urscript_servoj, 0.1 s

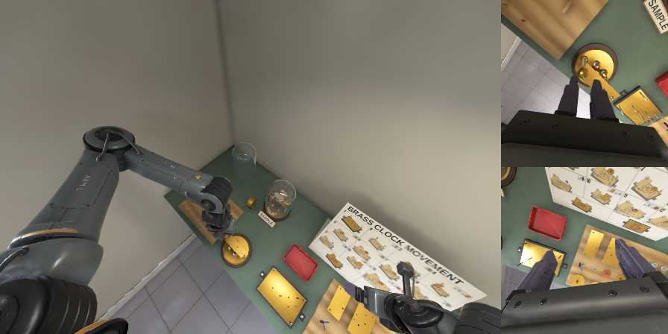R joints 90 62 -102 130 -69 -19 -46, 404 -248 261, 24 9 -97, 35 -94 0, 94. L joints 82 51 -109 128 -73 -19 9, 321 225 186, 0 0 -100, 41 -91 0, 22. Torso joints 656. Base. Camera 221 40 879, 49 32 -81, 55 -84 0
servoj([1.5639, 1.0852, -1.7865, 2.2604, -1.2088, -0.3292, -0.8058]) # right
rq_move(0) # right
servoj([1.4356, 0.8953, -1.8968, 2.2357, -1.2737, -0.3320, 0.1532]) # left
rq_move(195) # left
set_torso([0.656])
set_base([0.000, 0.000, 0.0000])

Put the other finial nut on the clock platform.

servoj([1.5639, 1.0831, -1.7863, 2.2588, -1.2083, -0.3292, -0.8054]) # right
servoj([1.4360, 0.8959, -1.8963, 2.2338, -1.2740, -0.3314, 0.1507]) # left
set_base([0.001, 0.000, 0.0037])
